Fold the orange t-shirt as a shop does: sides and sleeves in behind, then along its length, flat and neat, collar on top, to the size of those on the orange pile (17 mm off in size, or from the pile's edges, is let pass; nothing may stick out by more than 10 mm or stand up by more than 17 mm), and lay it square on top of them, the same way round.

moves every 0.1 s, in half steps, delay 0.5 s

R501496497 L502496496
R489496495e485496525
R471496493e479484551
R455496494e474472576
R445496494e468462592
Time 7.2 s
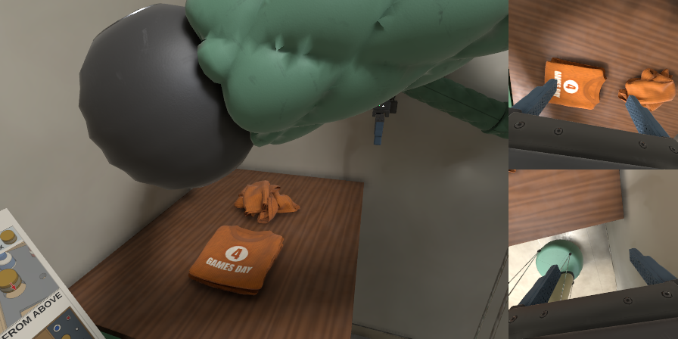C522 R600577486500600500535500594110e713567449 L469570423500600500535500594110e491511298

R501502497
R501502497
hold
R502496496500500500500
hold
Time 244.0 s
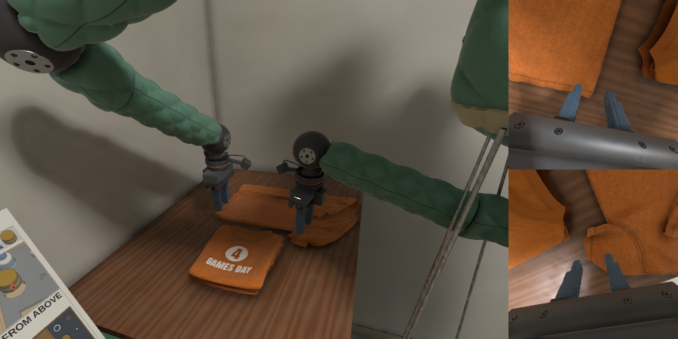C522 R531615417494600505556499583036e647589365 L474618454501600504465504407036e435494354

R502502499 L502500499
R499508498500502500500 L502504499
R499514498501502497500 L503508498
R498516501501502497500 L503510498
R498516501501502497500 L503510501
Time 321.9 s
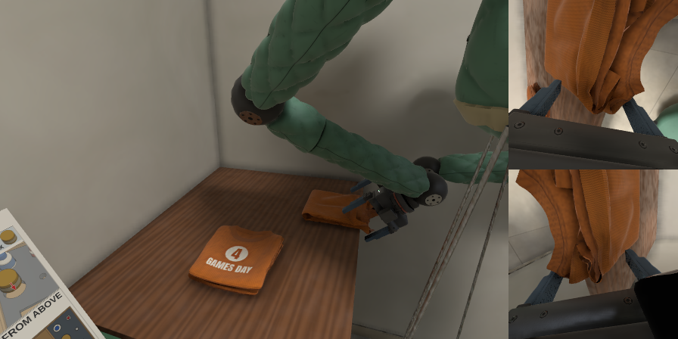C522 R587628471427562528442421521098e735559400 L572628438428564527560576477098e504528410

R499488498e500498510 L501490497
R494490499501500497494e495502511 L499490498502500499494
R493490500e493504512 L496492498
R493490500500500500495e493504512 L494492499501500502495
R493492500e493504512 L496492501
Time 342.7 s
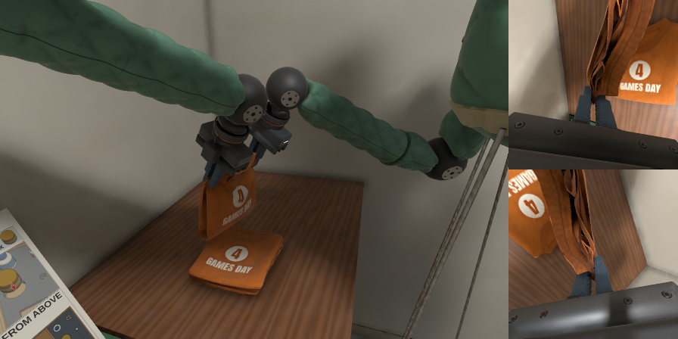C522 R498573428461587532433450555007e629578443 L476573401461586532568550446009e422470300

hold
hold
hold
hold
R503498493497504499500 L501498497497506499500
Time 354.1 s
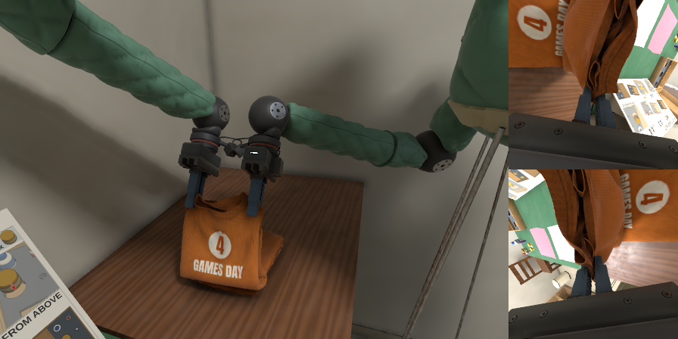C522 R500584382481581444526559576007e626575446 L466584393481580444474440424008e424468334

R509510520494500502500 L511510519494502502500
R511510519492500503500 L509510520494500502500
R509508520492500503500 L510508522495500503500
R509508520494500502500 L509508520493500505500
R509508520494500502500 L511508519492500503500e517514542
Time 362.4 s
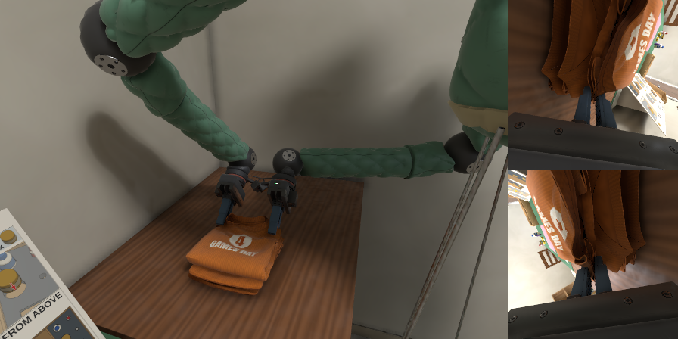C522 R510615411474559423519581556007e651577447 L476615423474558423482419445009e450498381

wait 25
R501496497500500500510 L501494497500500500506
R499492496500500500511 L499492496500500500510
R501492494 L499494496
R501494494500500500513 L501496494502500499504
R499494496 L501494494
R499494496500500500503 L501496494500500500503
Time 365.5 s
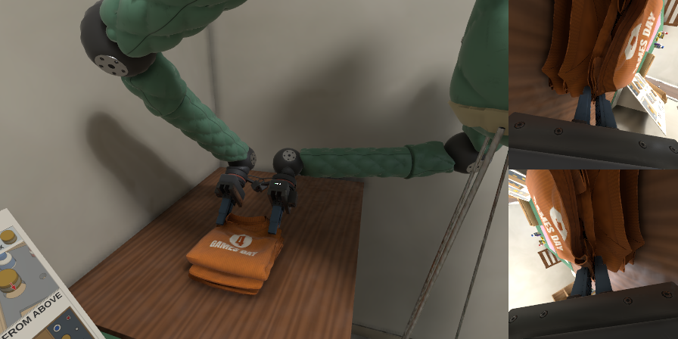C522 R510615411474559423519581556007e651577447 L476615423474558423482419445009e450498381

R499494496
R499494496500500500504 L501496497500500500504
L501494497
R502496496 L502496496
L502496496
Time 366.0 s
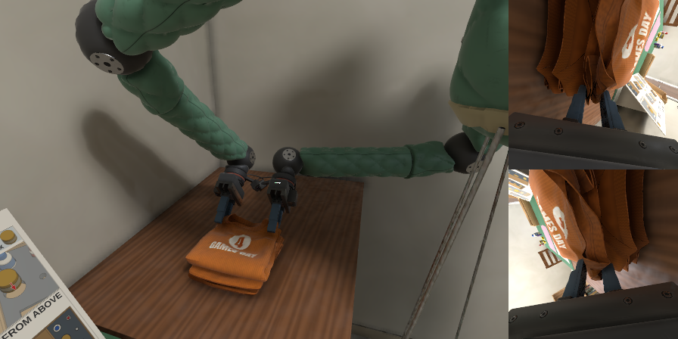C522 R510614410474559423519581556026e651577447 L476614423474559423481419444025e449497380

R502496499 L501496497
R503496505 L502496503
R505496511 L505496511e515506519
R507498514 L507498514e519506524
R507498514 L509498516
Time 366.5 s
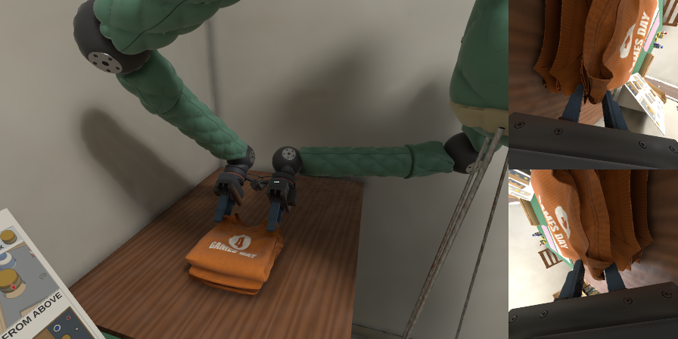C522 R510613409474559423520581556030e650577447 L475614422474559423481419444030e449496380

R507498514 L507498514
R507498514 L507498514
R507498514 L507498514
R506498513 L507498514
R506498513 L507498514
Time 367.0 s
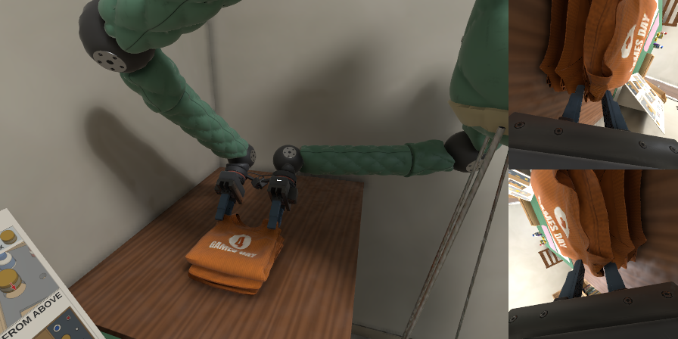C522 R511613412474559423520581556030e651577447 L476613425474558423481419445029e450496382

R507498514 L506498513
R507498514 L506498513
R507498514 L507496514
R506498513 L507496514
R506498513 L506498513
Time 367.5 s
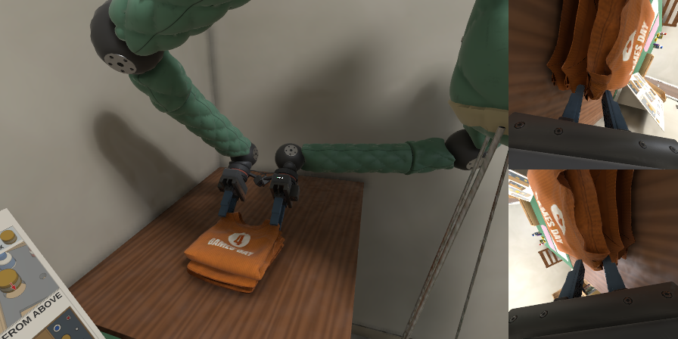C522 R512613416474559423519581556030e653576449 L478613429474558423481419445030e452497385

R506498513 L506498513
R506498513 L506496513
R506498513 L506496513
R506496513 L506496513
R503488508504502499500 L503488508504500499500
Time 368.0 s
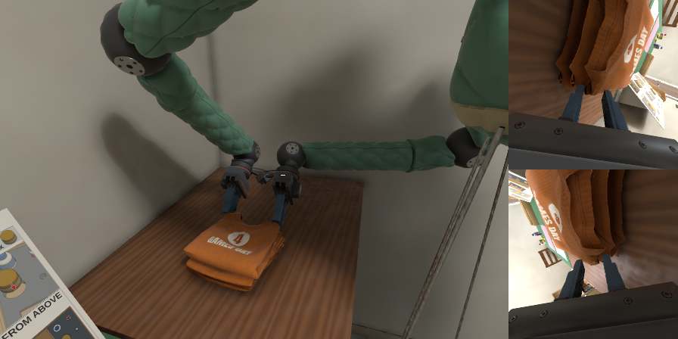C522 R514613420474559423520581556030e654575451 L480613433474558423481419445030e455498387

R501478502509506499500 L502478503509500496500e493482500
R501474497512506497500 L500472500512500497500
R501474497512506497500 L502474499512500497500
R501476497509506496500 L502476499511500495500
R501476497509506496500 L501476502511500495500
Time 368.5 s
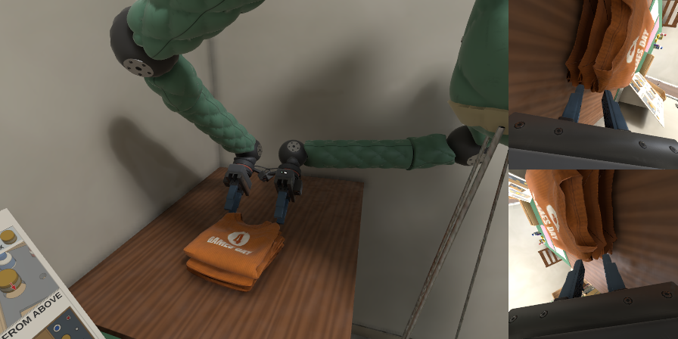C522 R516613424474559424520581556030e655574452 L481613437474559423481419444030e457499390

R499474498512504497500 L500476500511500495500
R499476498512504497500 L502476499512500497500
R501484497 L502482499
hold
L502498499
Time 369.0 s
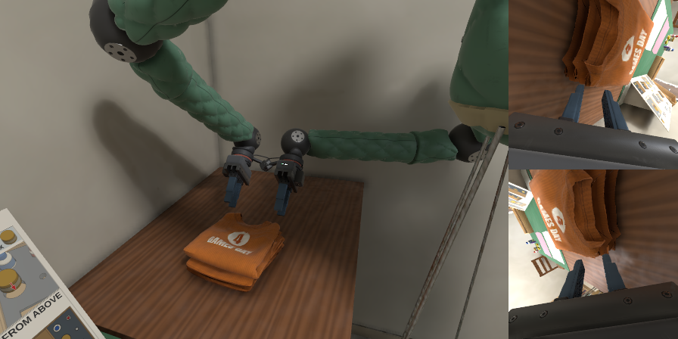C522 R516607424472566431525575562030e657572455 L482607438476567429479425437030e452492386

hold
hold
hold
hold
R499498496
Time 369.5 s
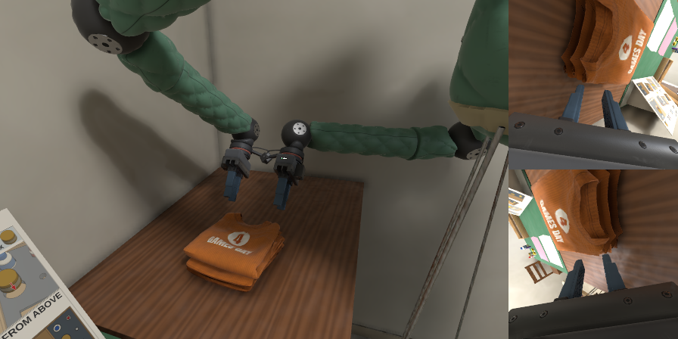C522 R516603424472572436528570566030e657571457 L482603438478572435477431432030e448489383

hold
hold
hold
R495496486507502495500 L497496485506502498500
R489496474513502494500 L492496474513502494500
R486494466514502493500 L489496466514502493500
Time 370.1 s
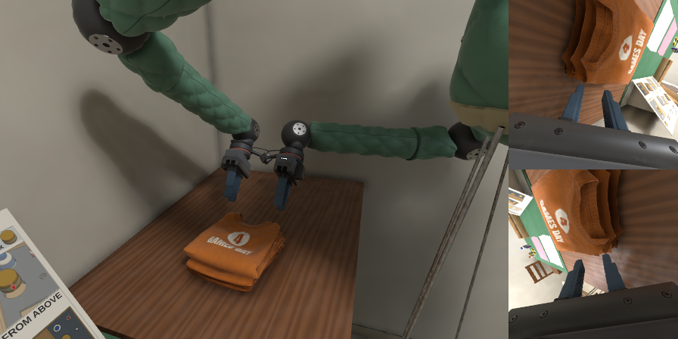C522 R516603424472572436528570566030e657571457 L482603438478572434477431432030e448489383

R486494466514502493500 L488496465515504494500
R487494470515500494500 L489494469515504494500
R487496470515500494503 L490494471515502494503e476488461
R490496471514502493500 L492494471514502495500
R490494471514502493500 L492494471514504495500
R490494471514502493500 L491496470515504494500
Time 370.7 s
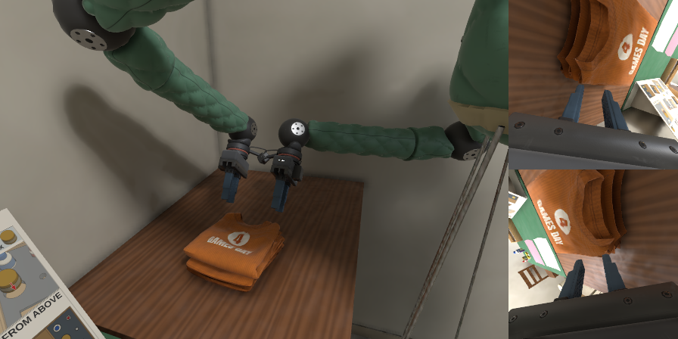C522 R514603420474577442532564570030e654571457 L480603434479577440474436427030e443487376

R487494470513502494500 L491494470514502493500
R489496469514500493500 L490494471513502494500
R490496471515500494500 L491496472514502495500
R490494471515502494500 L492496471515504494500
R491494472513502494500 L492494471514504495500
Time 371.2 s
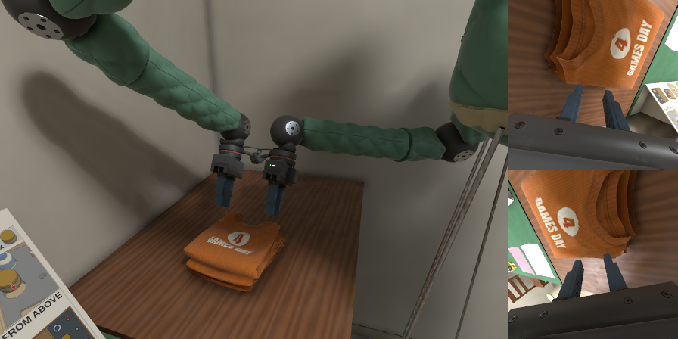C522 R510602412479586454536551578033e645572456 L477602426481586452468449420033e435483363

R490496471513500494500 L494496473514502495500
R491502477513500494500 L496500476513502494500
R491502477511500495500 L494502477511502495500
R491502477511502495500 L494502477511502495500
R493502476513500494500 L494502477511502495500e492498460
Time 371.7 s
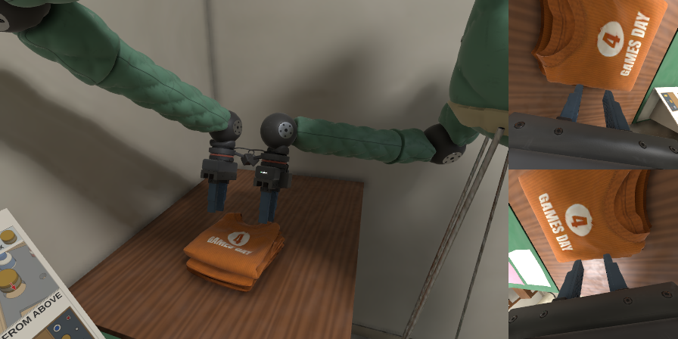C522 R506602404484593466540538583033e636573454 L474602419486593465463462415033e429480347

R493502476513500494500 L495502475513502494500e492498457
R493502476511500495500 L493502476513502494500
R492500474511502495500 L495502475511502495500
R493500476513500494500 L494502477511500495500
R491502477513500494500 L494502477511502495500
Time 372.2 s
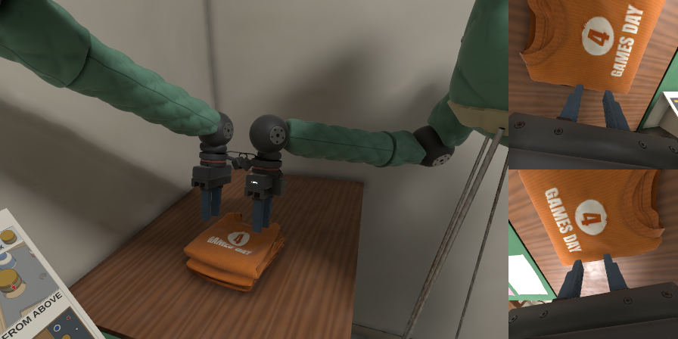C522 R503602398488596476542527587033e626573451 L472602412489596475460473412033e425480333

R491502477511500495500 L495502475513502494500
R493502476511502495500 L493500476513502494500
R493502476511502495500 L494500477511502495500
R493502476511500495500 L495502479511502495500
R495506486508500497500 L498508487
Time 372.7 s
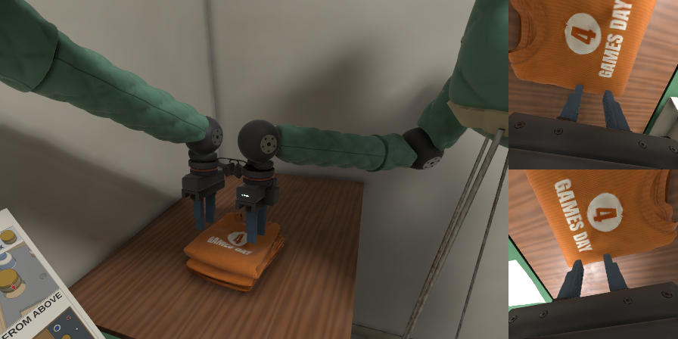C522 R500604390495599488544513589033e616573447 L469604405495599488457487410033e423479319

R501512497 L501512494503500501500
R503514501 L504514502
R503514501 L504514502
R503514501 L503514501
R503514498 L503514498
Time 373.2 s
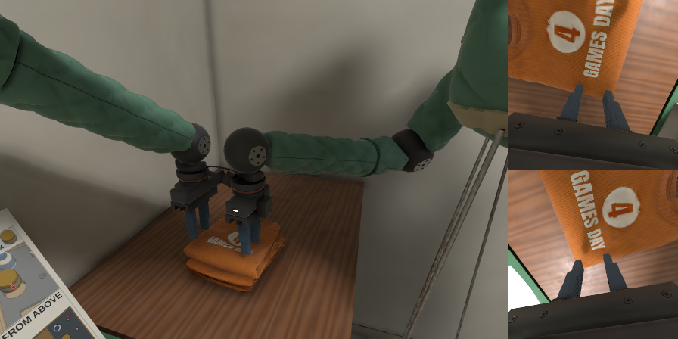C522 R497605384500600499545501589033e607572442 L467605399500600499455499411033e423479305

R503514498 L503514498
R502514499 L503514498
R503514501 L502514499e501506516
R503512501 L503512501
R503506501
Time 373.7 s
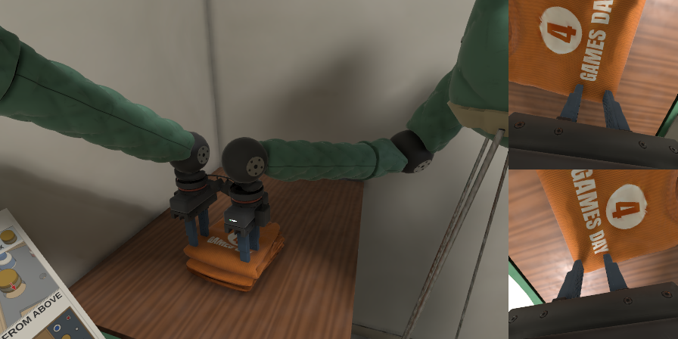C522 R497609384501600500545500589033e607573441 L466609399500600500455500411033e423481305

L504500499
hold
hold
hold
R503498501
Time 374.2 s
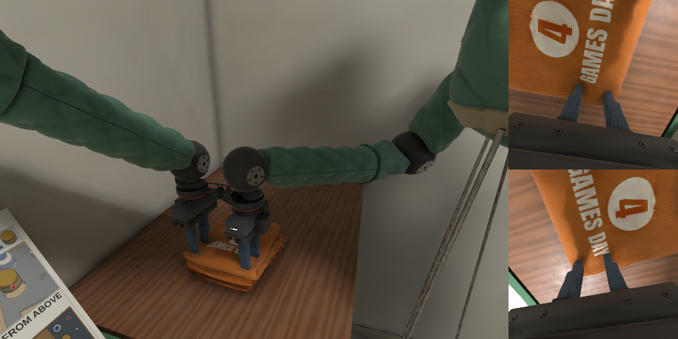C522 R497614383501600500545500589033e608573440 L466614398500600500455500411033e424483307

R504498502
hold
hold
hold
hold
L502500499
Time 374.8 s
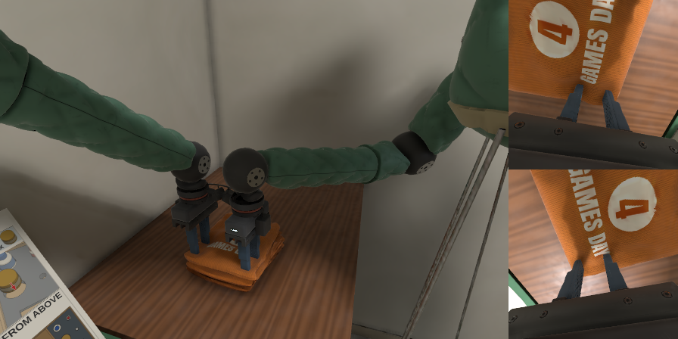C522 R497614383500600500545500589033e608573440 L467614398500600500455500411033e424483307

R503500501
R503502501 L503500501
R503504501 L503502501
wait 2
R504502499 L503500498
L503502498
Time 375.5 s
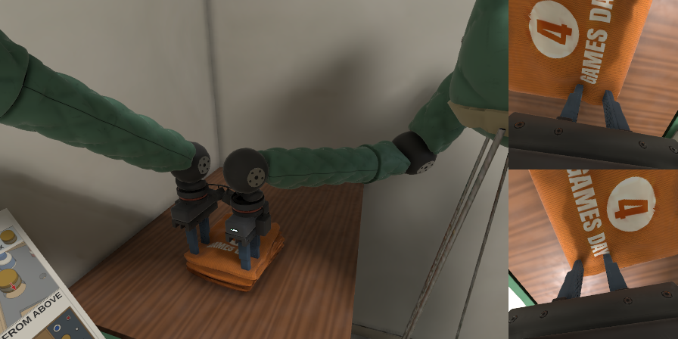C522 R497614384500600500545500589033e609573440 L466614398500600500455500411033e424483307

hold
R503500501
R503502501 L503502501
hold
R503502501
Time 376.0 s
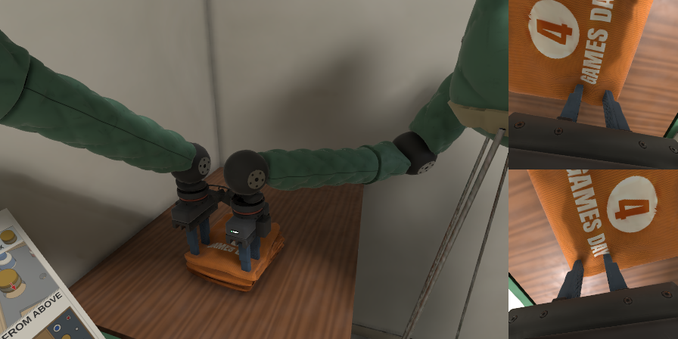C522 R497615384500600500545500589033e609574440 L467615398500600500455500411032e424484308

L502502499
hold
R503502498
hold
R503502501 L502502499
hold
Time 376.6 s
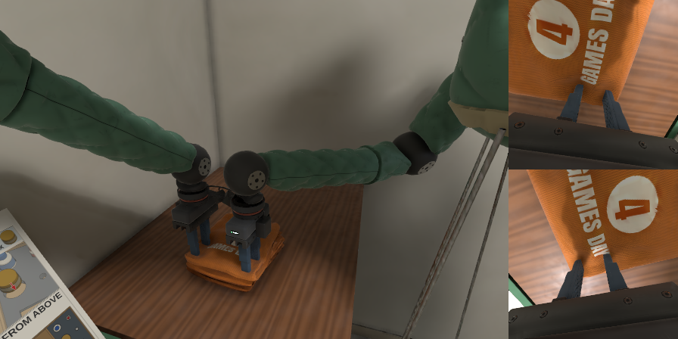C522 R497616384500600500545500589033e609574440 L467615399500600500455500411033e424484308

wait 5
L503496501
L503490501
L502484499
L503478498
L504476499
L504474499
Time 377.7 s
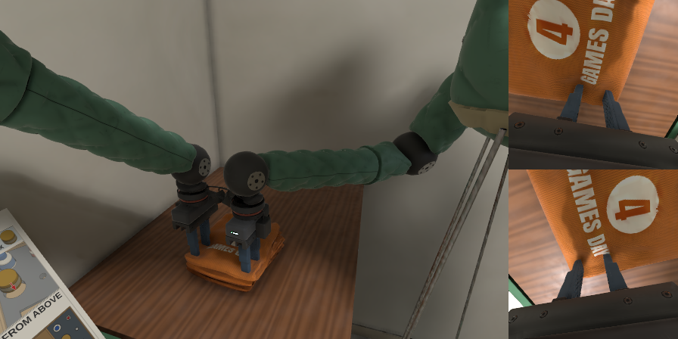C522 R497616384500600500545500589033e609574440 L467615399500600500455500411033e424484308

L503474501
L503474501
L506476501498500501497
L510482510497500502500
L515492521495500503496
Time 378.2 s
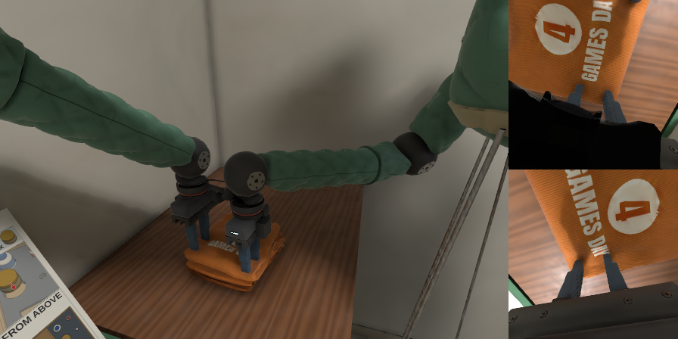C522 R497616384500600500545500589033e609574440 L467611399500600500455500411033e423482306

L519494528492500503500
L520494530492500503496
L518494526493500505500e502502549
L518494526493500505497e503502551
L518494526493500505500e506504554
